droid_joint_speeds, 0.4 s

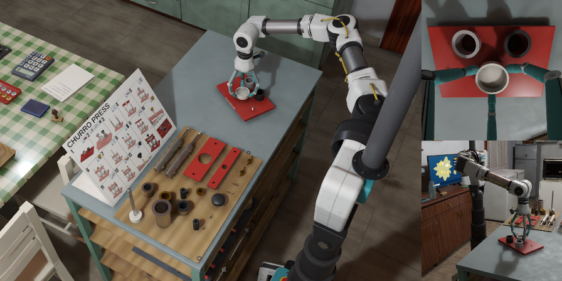R joints 90 63 -112 68 -82 71 63, 555 -490 48, -1 0 -100, -50 87 0, 53, tips 0 -32 199, 29 16 199, -29 17 199. Torso joints 460. Base. Camera -22 767 1461, 31 -54 -78, -87 -50 0

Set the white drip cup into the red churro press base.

[-0.04, -0.01, 0.00, -0.02, 0.01, -0.04, -0.01, 0.78, 0.000, 0.000, 0.000, 0.000, 0.000, 0.000, -0.002, -0.003, 0.000, 0.000, 0.000, 0.000, 0.000]
